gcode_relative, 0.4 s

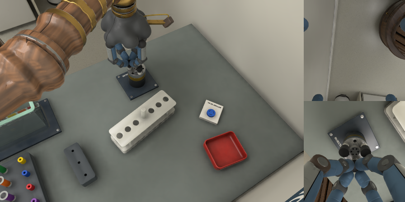R 602 -124 123, 0 0 -100, -64 -77 0, 10, tips 0 -14 177, 15 0 177, 0 15 177, -15 0 178. L 467 357 110, 0 0 -100, 0 -100 0, 195, tips 0 110 179, 110 0 179, 0 -110 179, -110 0 179. Base. Camera 688 -595 688, -1 50 -86, 100 6 2

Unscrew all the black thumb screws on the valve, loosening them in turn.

T1 G91 G1 X-0.2 Y-0.1 Z0.9 A0.0 B-0.1 C4.5 S10.0
T1 M100 (thumb) 0.0 -3.3 1.3
T1 M100 (index) 4.2 0.6 2.0
T1 M100 (middle) -0.3 4.0 1.6
T1 M100 (ring) -6.0 0.6 2.0
